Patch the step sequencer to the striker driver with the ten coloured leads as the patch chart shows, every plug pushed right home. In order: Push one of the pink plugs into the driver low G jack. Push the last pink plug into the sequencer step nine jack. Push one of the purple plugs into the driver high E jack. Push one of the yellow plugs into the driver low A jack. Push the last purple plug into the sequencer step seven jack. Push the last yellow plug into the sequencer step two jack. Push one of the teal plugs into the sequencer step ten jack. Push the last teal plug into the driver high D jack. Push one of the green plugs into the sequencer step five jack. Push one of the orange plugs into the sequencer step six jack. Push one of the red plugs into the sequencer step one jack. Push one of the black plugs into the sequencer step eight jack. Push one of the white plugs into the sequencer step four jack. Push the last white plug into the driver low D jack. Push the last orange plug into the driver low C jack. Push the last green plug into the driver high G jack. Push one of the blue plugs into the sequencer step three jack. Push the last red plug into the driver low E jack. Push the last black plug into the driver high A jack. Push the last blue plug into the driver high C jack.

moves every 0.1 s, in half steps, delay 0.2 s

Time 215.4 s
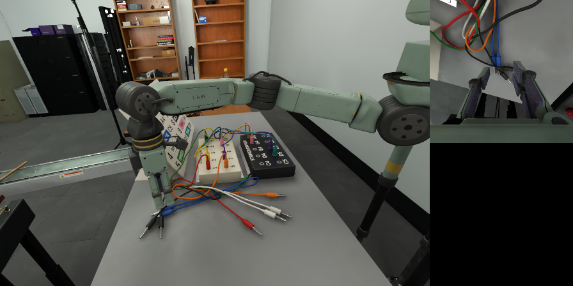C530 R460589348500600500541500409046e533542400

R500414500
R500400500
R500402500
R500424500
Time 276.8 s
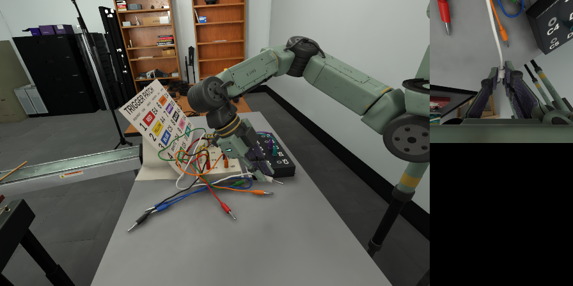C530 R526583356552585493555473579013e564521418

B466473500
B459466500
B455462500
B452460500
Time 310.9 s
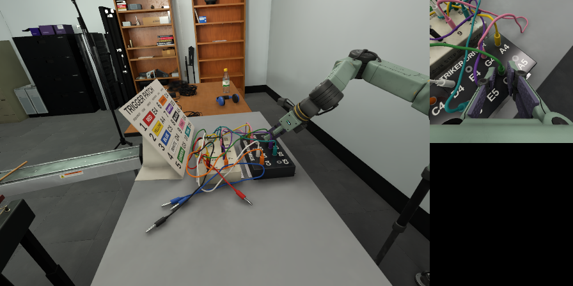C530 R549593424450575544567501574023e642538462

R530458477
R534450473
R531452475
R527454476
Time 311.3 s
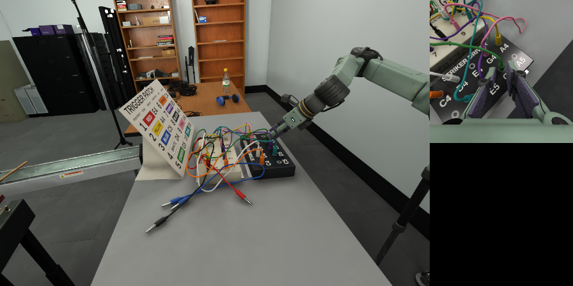C530 R553586420450575544567502574021e643534461

R526442479
R524428479500500500525
R513430488
R500442500
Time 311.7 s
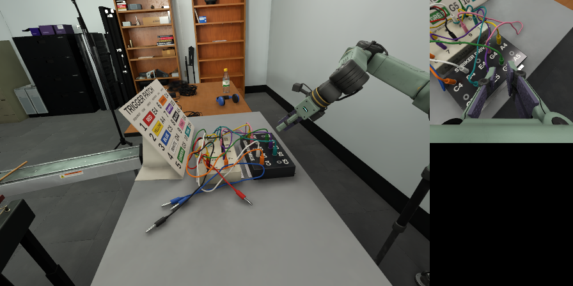C530 R559575415450575544567502574021e645528460

R493466505
hold
hold
hold
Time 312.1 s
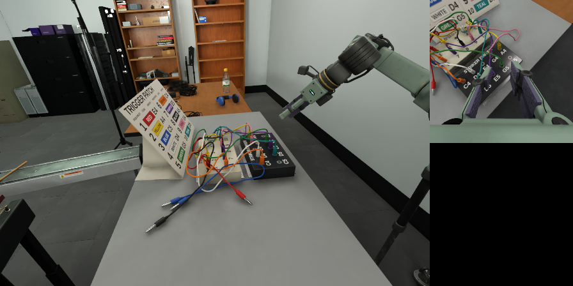C530 R560565415450575544567502574045e646525459

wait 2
B503499500
B511496500
B522491500
B534486500
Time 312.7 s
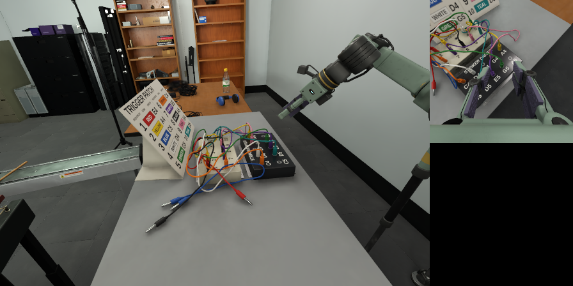C530 R559565415450575544567502574046e645525459

B545482500
B553479500
B559476501
B562474501
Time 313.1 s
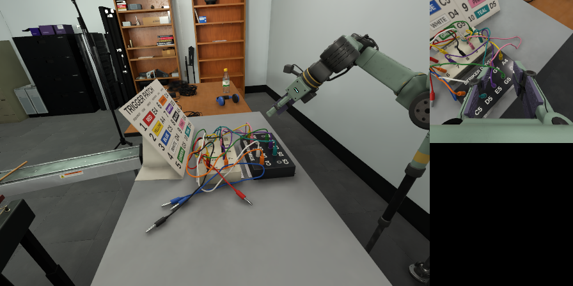C530 R548565422450575544567502574046e634525467

B564474500
B562475500
B558476500
B552478501
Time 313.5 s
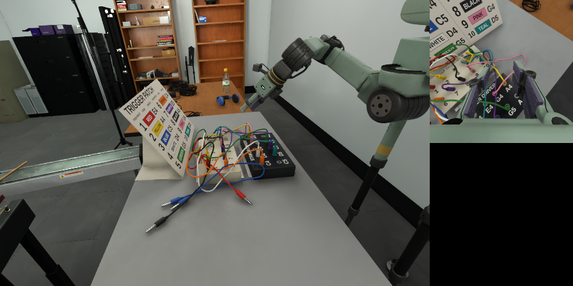C530 R526565438450575544567502574046e612525482

B543482500
B534487500
B522492500
B510496500
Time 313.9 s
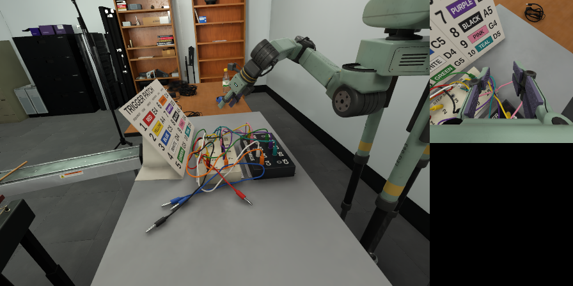C530 R505565453450575544567501574046e590525498

hold
hold
hold
hold
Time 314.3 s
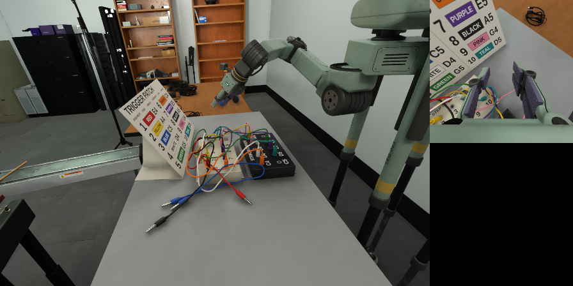C530 R502565455450575544567502574046e588525499

hold
hold
R500492500499486498469
R500486500498472494500
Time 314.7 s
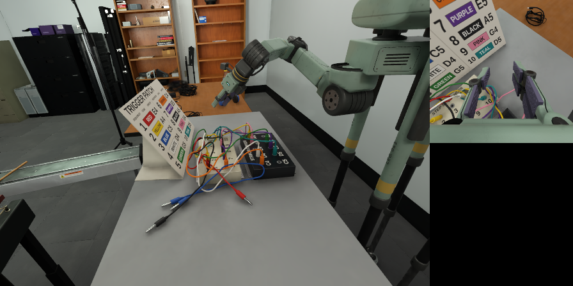C530 R502565455450575544567502574046e588525499

R500482500496456491500
R497484497495444489500
R494486491495438487500
R493488488497436486500
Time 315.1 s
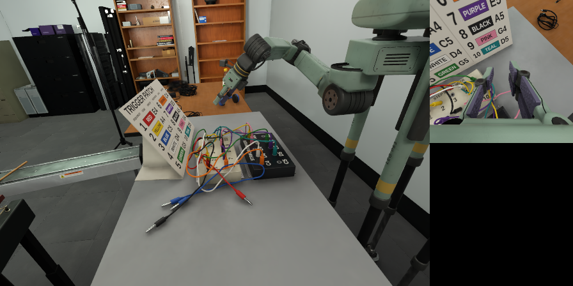C530 R502562455444579527544500590022e596531503

R489488483499438487500
R487488479501436487500
R484486472504438488500
R480486467504438488500
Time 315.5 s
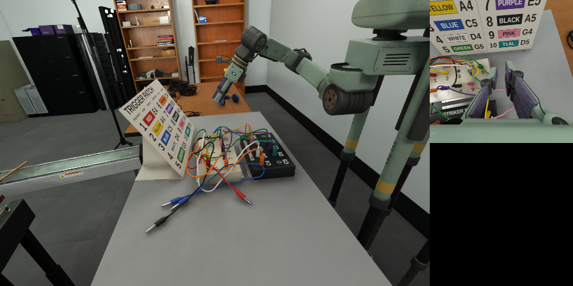C530 R500560452445583504507499600015e598538505

R478488461506438489500
R478488457506438489500
R475488450509436490500
R472490447509438490500e416498469
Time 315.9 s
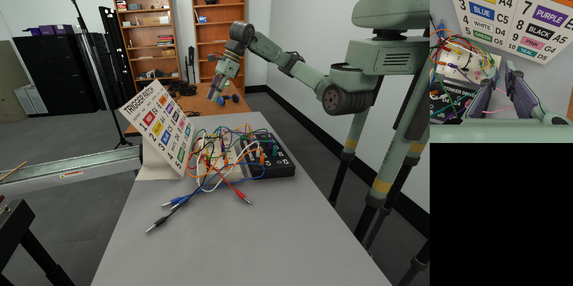C530 R496557445456588484463498593015e590542505

R469490439511438491500
R467492436512438493500
R468492431513436495500
R466494427513438495500
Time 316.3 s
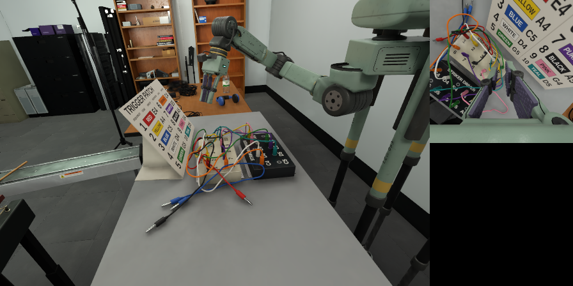C530 R490555434472592474426496568015e573541499

R466494425514438497500
R464496422513438499500e431460431
R465498419513438501500e435460425
R466500421514440503500e435474420
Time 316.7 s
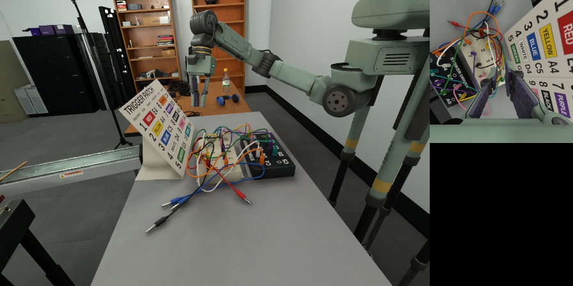C530 R482553419488596474404495528015e555537487

R465504419512438504500e436486416
R463506420513438506500e441490414
R466508421514438507500
R468510420512438508500
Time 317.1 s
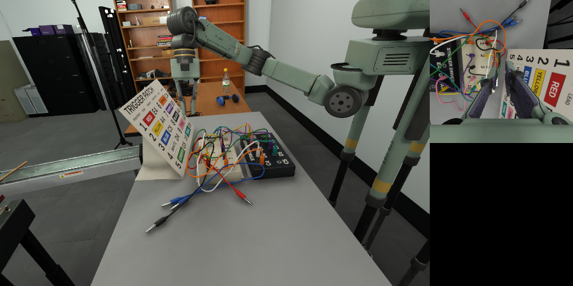C530 R475554403498598479401494484015e541531471

R469514424511440511500
R471516428509440511500
R471520428509438511500
R473524433507438512500
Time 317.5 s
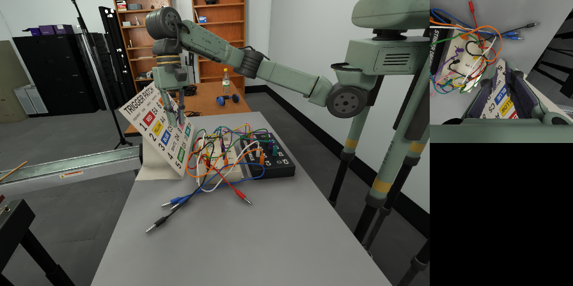C530 R467556385499599488421492439015e529530449

R474528437506438515500
R477530443504438516500
R478532446503438514500
R481536454502438514500
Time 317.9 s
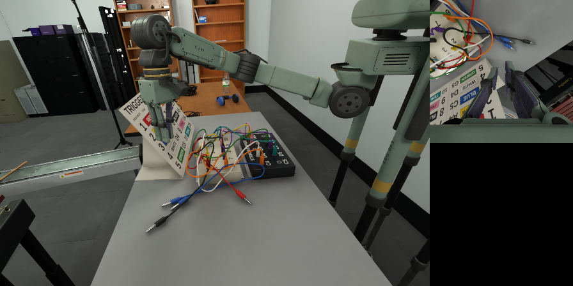C530 R462561374496600492451491413015e525531439

R483540457500438515500
R485544463498438516500
R485546469497436514500
R488554475494438513500
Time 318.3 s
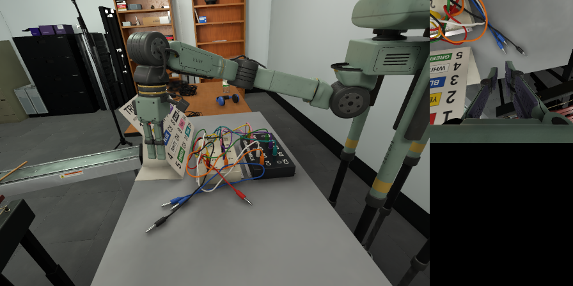C530 R458569364490599490494490401015e523535433

R489570479494442513500
R490586480494450511500
R495586487496468506500
R497580493
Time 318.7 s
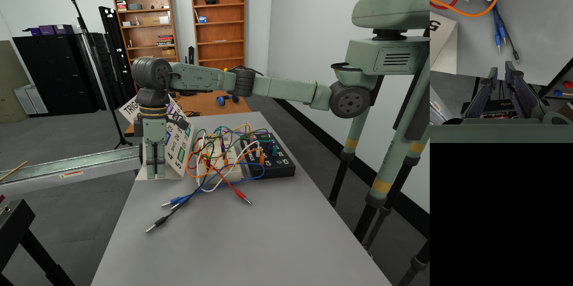C530 R455583359487597482540488409015e521545436

R499554498498496501500
R500536500
R500518500
R500508500
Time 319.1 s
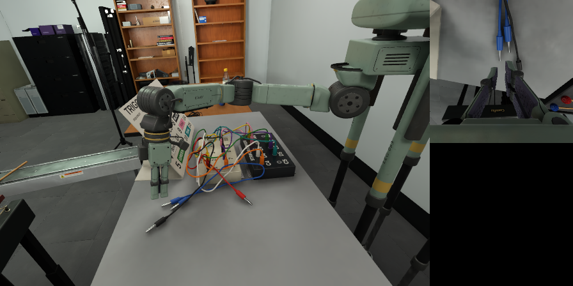C530 R455596358487597479547488413015e521552437

R500502500
hold
hold
hold
hold
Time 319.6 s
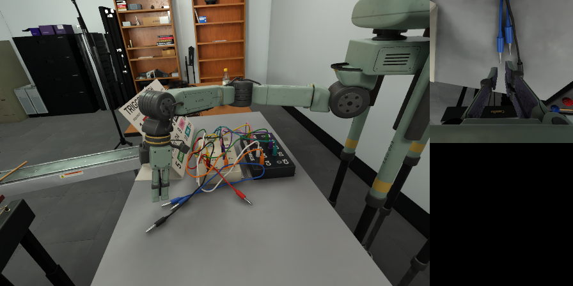C530 R455597357487597479547488412015e521553438

hold
hold
R502500499
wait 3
R501518502
R503534501
R502540499
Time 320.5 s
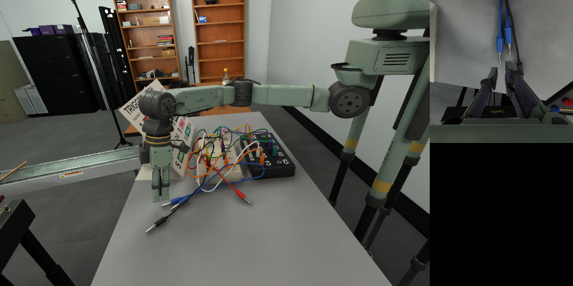C530 R455598357487597479547488412015e521553438

R501530497
R503522497
R502514499
R500506500
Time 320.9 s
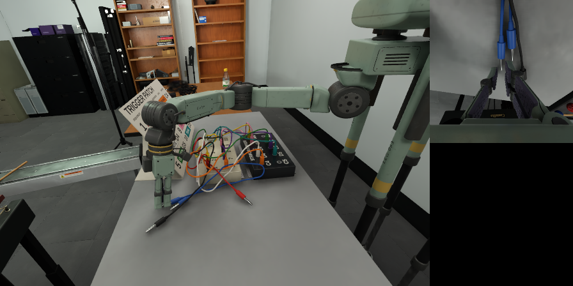C530 R455605357487597479547488412015e521556438

hold
R500500500500500500485
hold
hold
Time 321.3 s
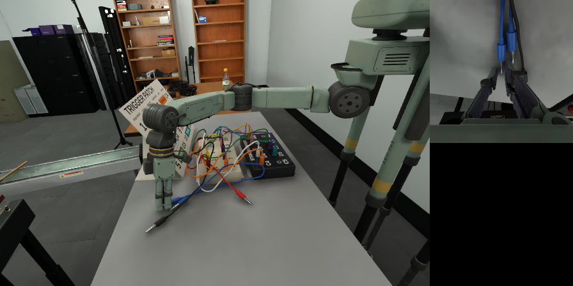C530 R455606357487597479547488412015e521557439

hold
hold
hold
hold
hold
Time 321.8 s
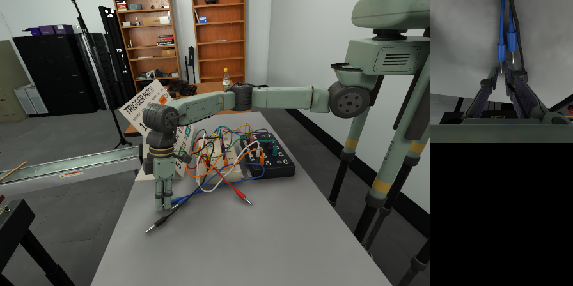C530 R455606357487597479547488412014e521557439

hold
hold
hold
hold
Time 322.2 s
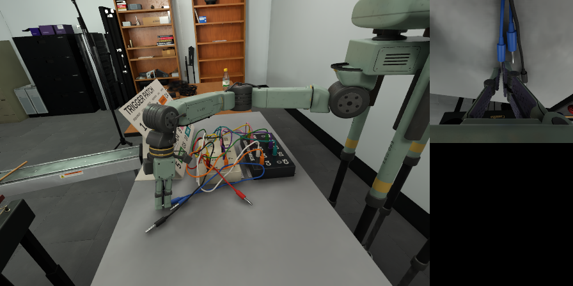C530 R455606357487597479547488412005e521557439

R493498492
R483494485
R468494474
R457494468
R452496461
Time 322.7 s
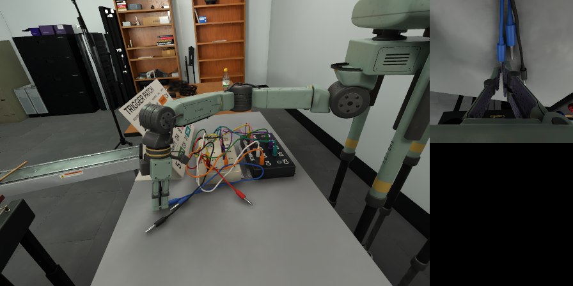C530 R452605355487597479547487413005e520556434

R449498458
R455504464
R463506472
R475504482
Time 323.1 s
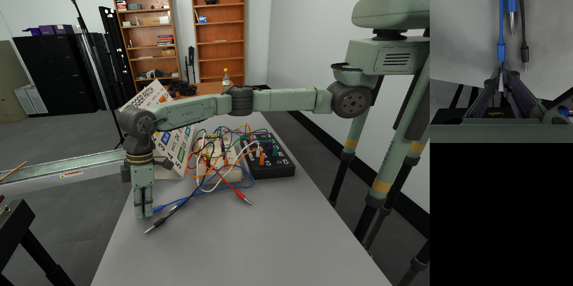C530 R442605347488597479547487413005e519555417

R485502491
R494502496
hold
hold
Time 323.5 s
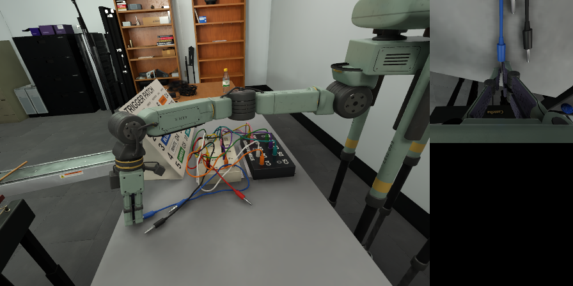C530 R438606345487597479547488412005e519555411

hold
R500500500500500500512
hold
hold
hold
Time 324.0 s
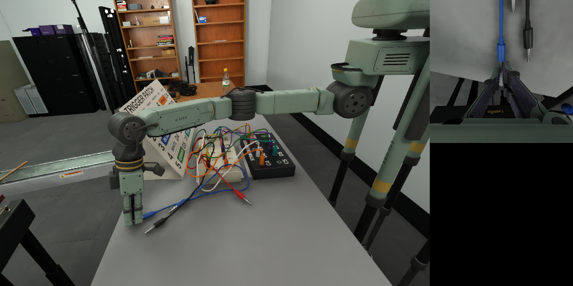C530 R438606345487597479547488412005e519555410

hold
hold
R500494500
R501484502
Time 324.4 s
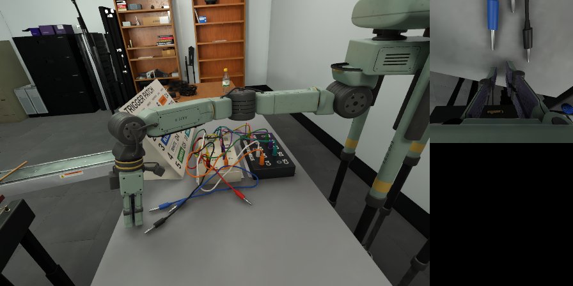C530 R438606344487597479547488412018e519555410

R505472507499500503500
R514462514493502505500
R520462522484504509500
R526472528479504513500
